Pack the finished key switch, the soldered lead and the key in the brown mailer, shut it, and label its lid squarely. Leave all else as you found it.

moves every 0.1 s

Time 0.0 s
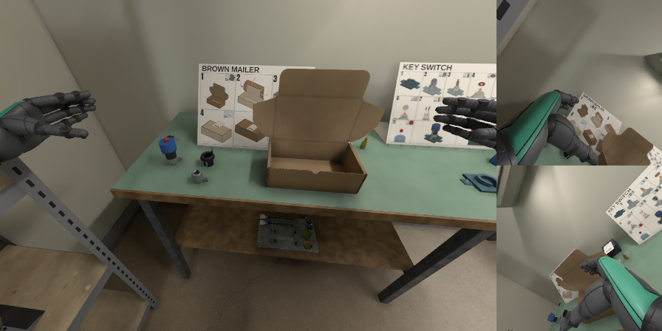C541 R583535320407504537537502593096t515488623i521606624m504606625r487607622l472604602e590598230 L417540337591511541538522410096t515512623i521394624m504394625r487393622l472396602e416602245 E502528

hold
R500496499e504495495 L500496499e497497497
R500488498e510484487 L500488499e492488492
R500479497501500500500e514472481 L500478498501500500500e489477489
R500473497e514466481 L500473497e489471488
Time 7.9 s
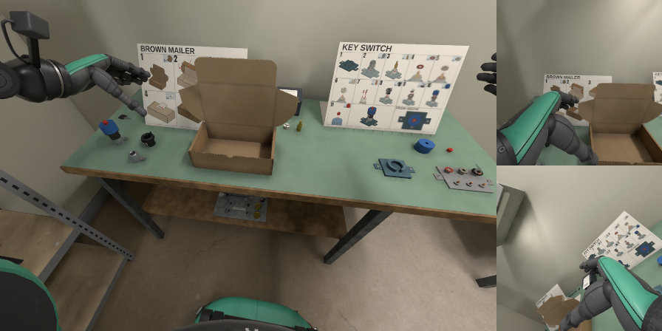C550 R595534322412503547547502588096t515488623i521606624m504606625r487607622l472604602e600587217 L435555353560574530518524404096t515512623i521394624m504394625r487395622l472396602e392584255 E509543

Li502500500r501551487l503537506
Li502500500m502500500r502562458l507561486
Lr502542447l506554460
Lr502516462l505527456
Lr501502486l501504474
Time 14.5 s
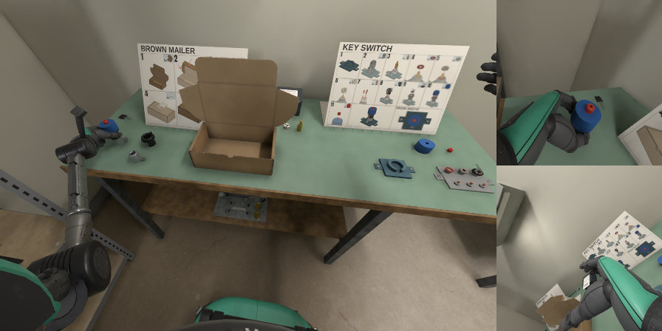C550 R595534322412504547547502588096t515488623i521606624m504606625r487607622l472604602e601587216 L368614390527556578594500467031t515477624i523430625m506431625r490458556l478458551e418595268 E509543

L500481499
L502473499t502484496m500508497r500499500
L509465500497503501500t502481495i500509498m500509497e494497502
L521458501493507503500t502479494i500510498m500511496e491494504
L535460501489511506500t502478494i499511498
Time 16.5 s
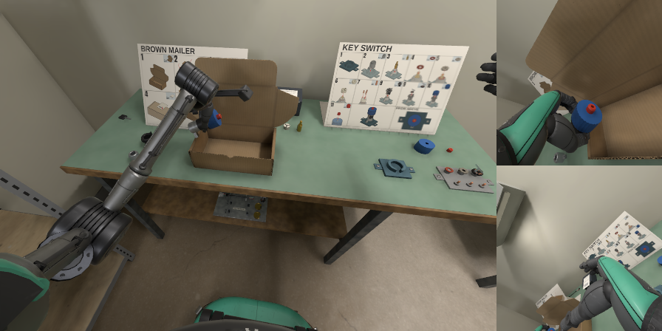C550 R595534322412503547547502588096t515488623i521606624m504606625r487607622l472604602e600587217 L464591368476597509512512401030t515476624i523432625m507431624r490457556l478458551e426585285 E509543

L531541508501519520500
L515548517502515515500
L503547518502510510500
L498539514501506505500
L497524508501503502500t501478494m498512496
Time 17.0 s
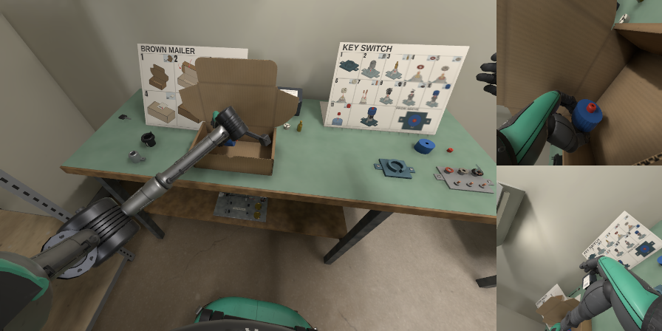C550 R595535322412504547547502588096t515488623i521606624m504606625r487607622l472604602e600587216 L471612375455587518486513402029t517476624i523432625m507431624r490457556l478458551e428587284 E509543

L498511503
L499502500
hold
hold
L500500500
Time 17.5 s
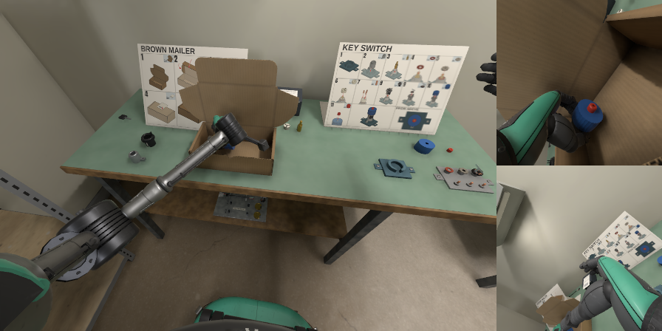C550 R595534322412504547547502588096t515488623i521606624m504606625r487607622l472604602e600587216 L470615376455587519485513402029t517476624i523432625m505431625r490457556l478458551e428587284 E509543

L500502500t500478493m500511496
L500504500
L500505500
L500505499
L500505499
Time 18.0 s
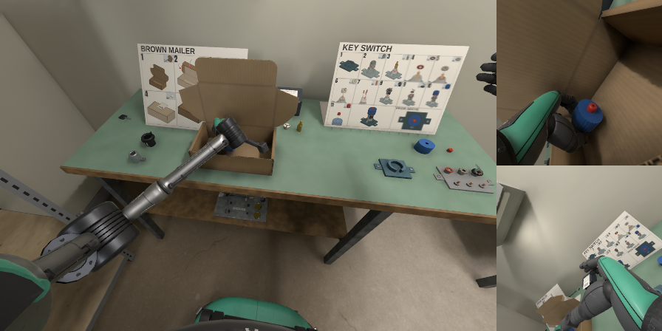C550 R595535322412503547547502588096t515488623i521606624m504606625r487607622l472604602e600587216 L470618376455587519485513402029t516476624i523432625m506431625r490457556l478458551e428588283 E509543

L500505499
L501505500
L501505500t499479494
L500505500
L500499500
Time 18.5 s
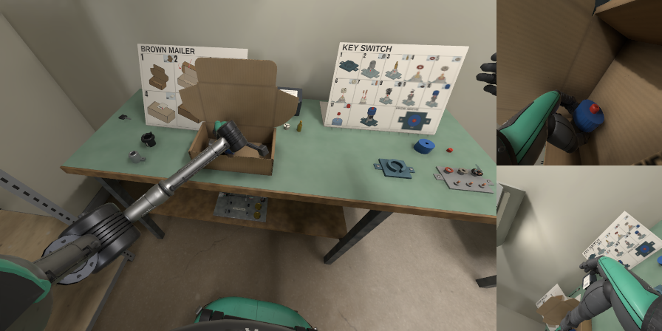C550 R595535322412503547547502588096t515488623i521606624m504606625r487607622l472604602e600587217 L470621376455587519485514402029t515475624i523433625m506431624r490457556l478458551e428588283 E509543

hold
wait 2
L500498499
hold
Li500506498
L500500500t500490498i500503500m500506499
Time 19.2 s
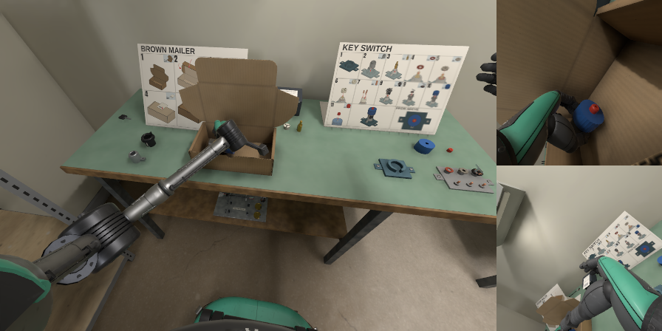C550 R595534322412503547547502588096t515488623i521606624m504606625r487607622l472604602e600587216 L470620376455587519485513402029t515476624i523433625m506431624r490457556l478458551e428588283 E509543

Lt500501500i500499500m500500501
L500499499m500499500
Lt500501500i500498500m500498500
Lt500501500i500498500m500498499
Lt500502500i500497500m500498500
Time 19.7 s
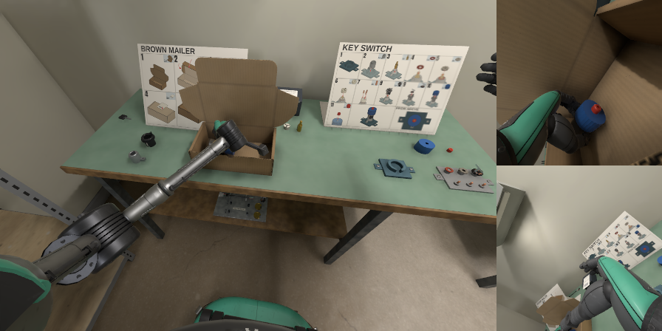C550 R595534322412503547547502588096t515488623i521606624m504606625r487607622l472604602e600587217 L470620376455587519485514402035t515478624i523430625m506428625r490457556l478458551e428588283 E509543

L500500500
Lm500499500
hold
hold
hold
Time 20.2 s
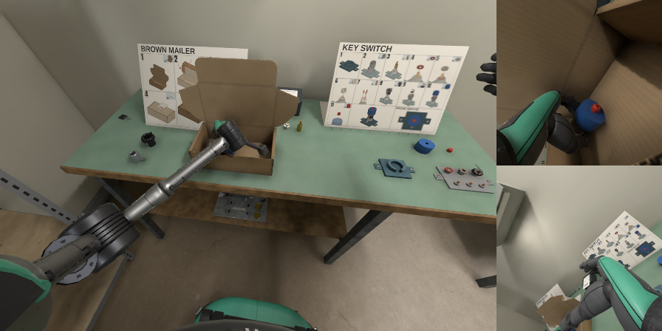C550 R595535322412503547547502588096t515488623i521606624m504606625r487607622l472604602e600587217 L470620376455587519485514402038t515480624i523428625m506426625r490457556l478458551e428588283 E509543

hold
hold
L500500500
L500501500
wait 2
Li500501500
Rm500498500
Ri498500500m500481499r500489501l500498501 Lm499501499
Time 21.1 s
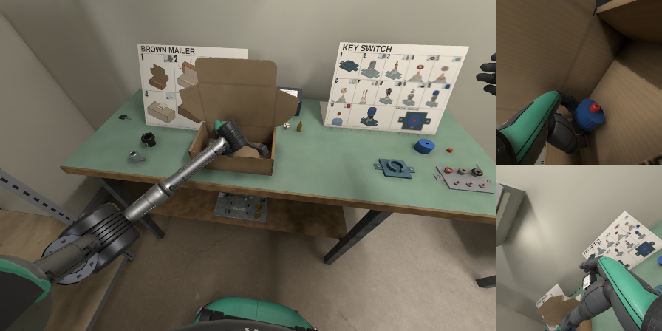C550 R595534322412503547547502588096t515488623i521606624m504606625r487607622l472604602e600587217 L470621376455587519485514402038t515480624i523428625m506426625r490457556l478458551e429588283 E509543

Ri496500500m500456485r500458494l502476507
Ri495500500m502445462r502437467l506446496
Rm502459456r503449447l507439468 Lm500501500
Ri498500500m502482469r502476456l505461455
Rl501489465
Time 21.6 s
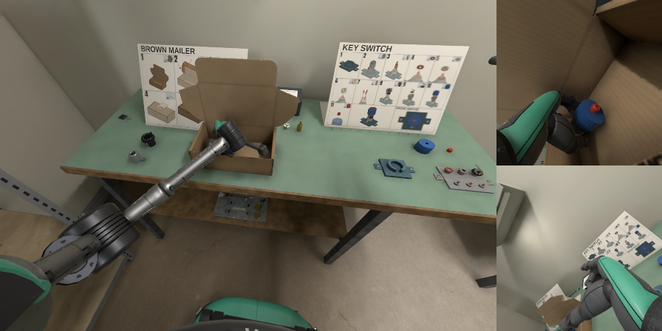C550 R595534322412503547547502588071t515488623i516604624m506544582r490540574l479538577e600587217 L470621376455587519485514402038t515480624i523428625m505426624r490457556l478458551e428588283 E509543

Rm500499494r500500496l500501484
Ri500499500m500500495r500501496
Rt500506501i500494501r500501496l501500497 L499490498m501501500
Rt500511501i500489501 L497477495501500498500
Rt500512501i500485501 L492462489503499494500i500499500r500501501l500500501
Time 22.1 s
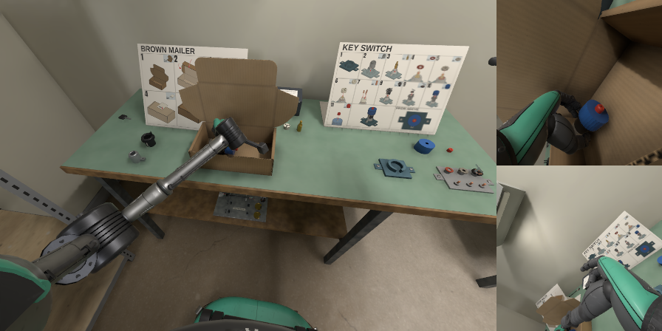C550 R595535322412503547547502588062t515494624i516599625m506544574r490540567l479539560e600587216 L470616375456588520485514402037t515480624i523428625m506427624r490457556l478458551e427588282 E509543

Rt500513500i500486500l500500499 L486454482505499489500i500498500r500501502l500501501
Rt500513500i500487500 L478451477508499483500m500499501r500500504l501502505
Rt500513500i500487500 L471454473511499477500r500501504l500501503
Rt500513500i500487500 L467455473513498475500i500499500m500499501r500503504l501502505e453501462
Rt500511500i500488500 L467452474514498474500m500499500r500502504l500501504
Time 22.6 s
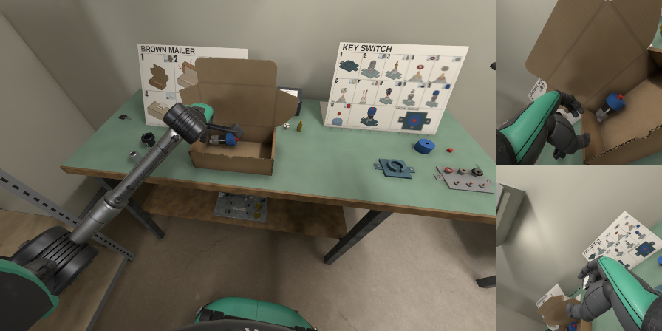C550 R595534322412503547547502588032t515513624i516577625m506544574r490540566l479539560e600587217 L460593365485593534493533406039t515480624i523426625m506426625r490459561l478460555e409589270 E509543

Rt500510500i500488500 L469449477515498475500r500502503l501501504
Rt500509500i500496500 L470448478516498476500r500500502
Rt500509500i499495500 L472451480516498478500r500500502
Rt500503499i500494499 L474456482515499480500l500500501
Rt501516495i502479494m500500498r500501498l500500498 L479465486513499483500
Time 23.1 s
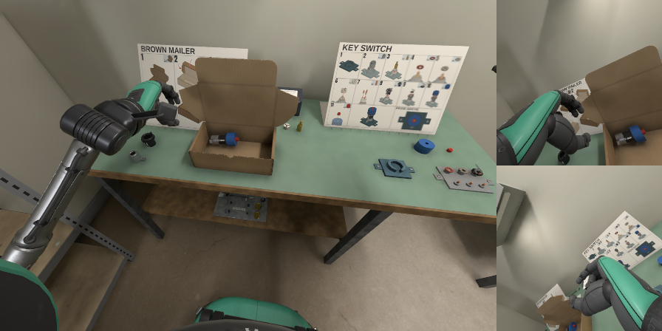C550 R595534322412503547547502588012t515527624i515565625m506544574r490540566l479539560e600587217 L448568355520579558513556418039t515480624i523426625m506426625r490460565l479461559e396589250 E509543

Rt500502500i500499500m500500501r500501500l501500500 L484474489510499488500r500499501
Rt501512497i502491497m500500499r500500499l500500499 L491485494506499493500
Rt499494502i498510503m500500501r500500501l500500501 L496493498r500500501
Rt500496502
Rr500500501 L500500500
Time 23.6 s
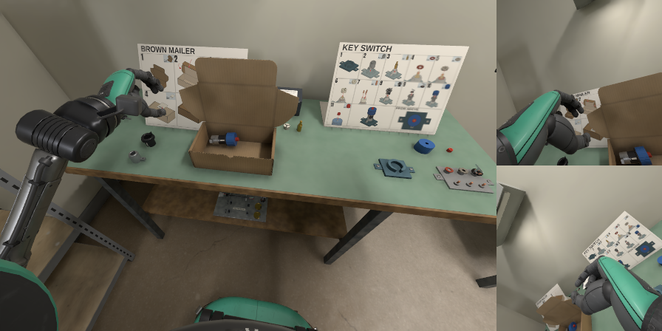C550 R595534322412503547547502588005t515532623i516561625m506544574r490540566l478539559e600587217 L444560352528571565521562424040t515480624i523426625m506426625r490460566l478461560e397591243 E509543

Rt500498501
hold
Ri500501500 L498500502
L489501510499499500500
L479501520498498500500
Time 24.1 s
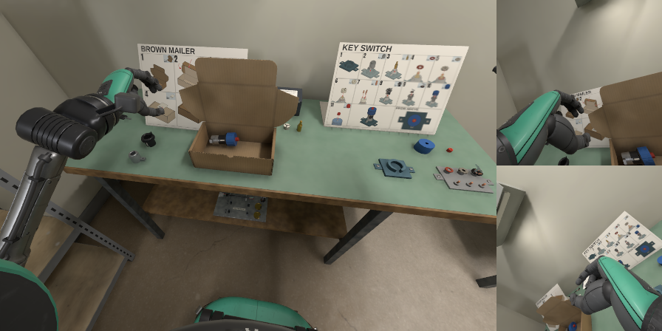C550 R595534322412503547547502588009t515530624i515563625m506544574r490540566l478539559e600587217 L441560355527571565522561424040t515480624i523426625m506426625r490460566l479461560e396590244 E509543

L468501531497497501500
L462501536496496502500
L462502536496496502500
L466502532497496501500
L474501525498497501500
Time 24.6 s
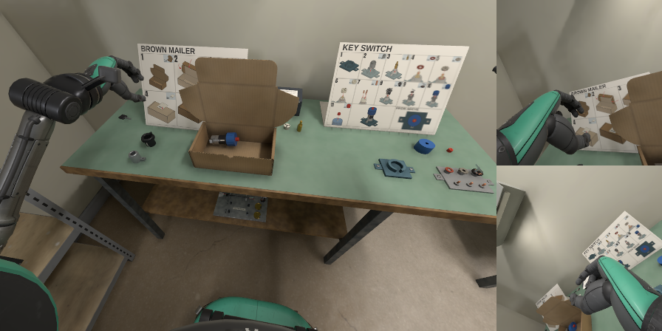C550 R595534322412504547547502588009t515530624i515564625m506544574r490540566l478539559e600587216 L423561371522576562526556421040t515480624i523426625m506426625r490460566l479461560e392584253 E509543

L482500517499498501500
L490500508
L497500503500499500500
L500500500
hold
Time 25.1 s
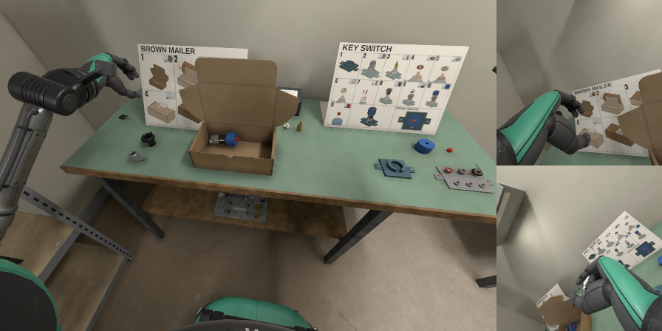C550 R595534322412503547547502588009t515530624i515564625m506544574r490540566l478539559e600587217 L419561375521576561527556422040t515480624i523426625m506426625r490460566l479461560e391582256 E509543

hold
R499498501500500501500
R498496502501499504500
R495491504502497508500e502498503
R491483506501494515500e504496506
R488474508501492522500e506495510
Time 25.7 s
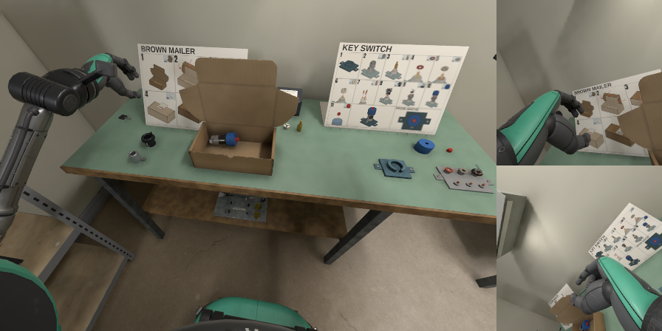C550 R593529324410489542541508591009t515530624i515564625m506544574r490540566l478539559e601587218 L419561375521576561527556422040t515480624i523426625m506426625r490460566l479461560e391582256 E509543

R486468510500490529500e505495514
R486464512498488535500e505494516
R488459513495485540500e505492518
R492459514493482544500e506491520
R496459517489479549500e507489520
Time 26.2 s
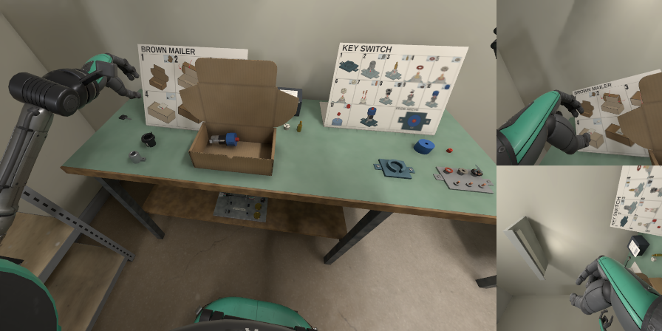C550 R588507329428434523502530595009t515530624i515564625m506544574r490540566l478539559e604583227 L419562375521576561527556422040t515480624i523426625m506426625r490460566l479461560e391582256 E509543

R501463522485477552500e508488521
R505468528482474555500e508485522
R509476534478472557500e508483521
R511485540474471559500e508481520
R511497546470471560500e508479519
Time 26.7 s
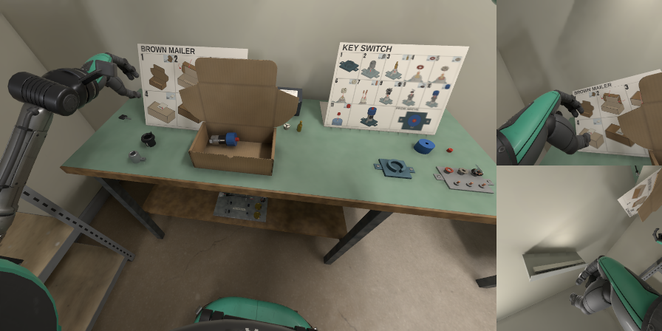C550 R594493347502408538428525565009t515530624i515564625m506544574r490540566l478539559e608575238 L419561375521576561527556422040t515480624i523426625m506426625r490460566l479461560e391582256 E509543

R510511550467471562500e509478518
R508521550466472562500e509476516
R503529547466474561500
R499533542466477560500
R496539536466480560500
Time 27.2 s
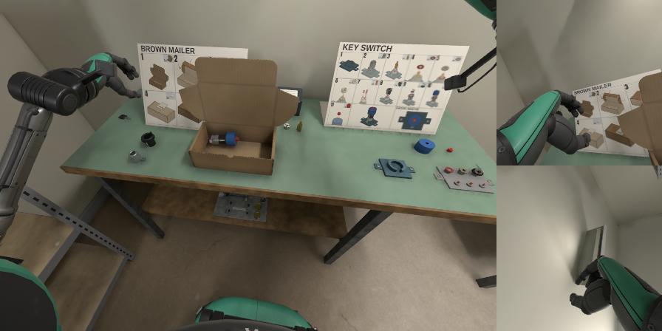C550 R598508373542477588415457529009t515530624i515564625m506544574r490540566l478539559e612564247 L419561375521576561527556422040t515480624i523426625m506426625r490460566l479461560e391582256 E509543

R495543529466485560500e507475509
R494546522466489559500e507475507
R495545514466494557500e506475505
R496544507467498555500e506477503
R497540501469502552500e505478503
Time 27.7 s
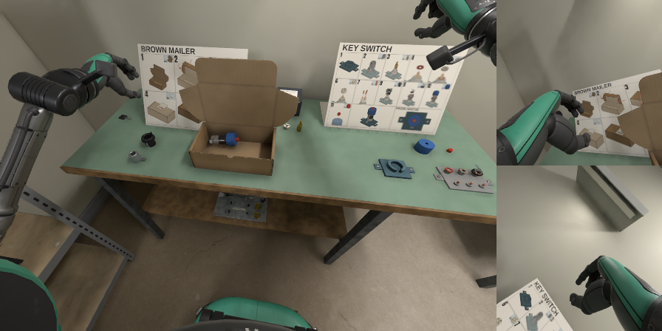C550 R594534381508559581479422559009t515530624i515564625m506544574r490540566l478539559e615552250 L419561375521576561527556422040t515480624i523426625m506426625r490460566l479461560e391582256 E509543

R499537497470506548500e505480501
R501531494472509544500e504480500 Le497496499
R502528491474511541500e503484500
R503523489477512536500e503485498
R503520488479512532500e503487498
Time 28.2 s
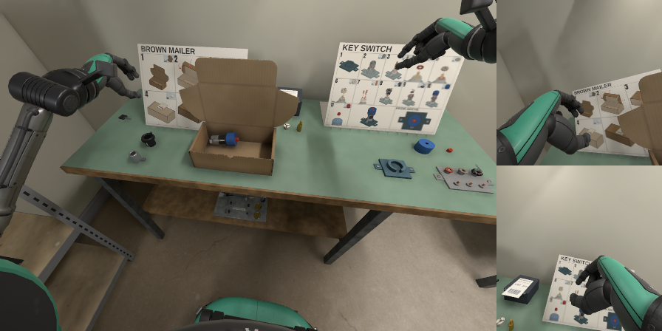C550 R593550377465579551538462585009t515530624i515564625m506544574r490540566l478539559e617543250 L419561375521576561527556422040t515480624i523426625m506426625r490460566l479461560e390582256 E509543

R504516489482512527500e503488497
R503513490484511522500e502490498
R502509492487509517500e501492499
R502506493490507513500e500496501
R502504495493505509500e500498500
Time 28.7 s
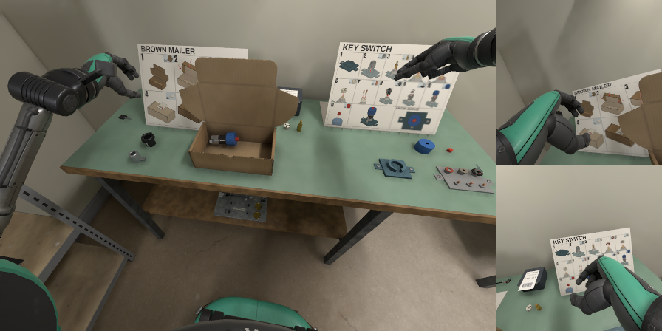C550 R594556372446574540559499581009t515530624i515564625m506544574r490540566l478539559e618539249 L419561375521576561527556422040t515480624i523426625m506426625r490460566l479461560e390581256 E509543

Re500497500
hold
R500500500500500500500
hold
hold
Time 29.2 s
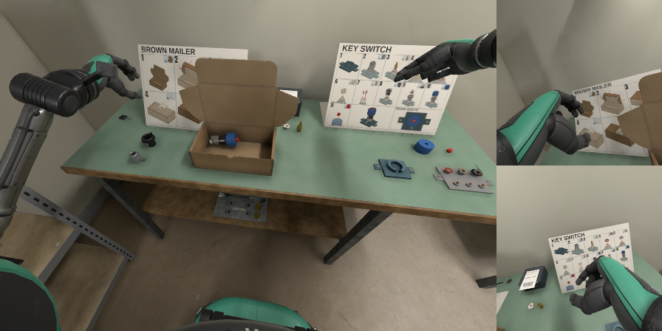C550 R594556372444573540560502580009t515530624i515564625m506544574r490540566l478539559e618538249 L419562375521576561527556422040t515480624i523426625m506426625r490460566l479461560e390582256 E509543

B501499502
B503496509
B508491521
B513485535
B519479547
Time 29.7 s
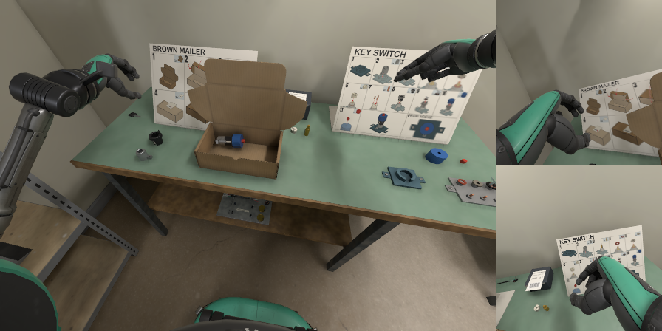C550 R594556372445573540560501580009t515530624i515564625m506544574r490540566l478539559e617538247 L420562375521576562527556422040t515480624i523426625m506426625r490460566l479461560e390582258 E509543

B523475558
B526472567
L500500501 B529470574
R499499500 B531467579
B533466582
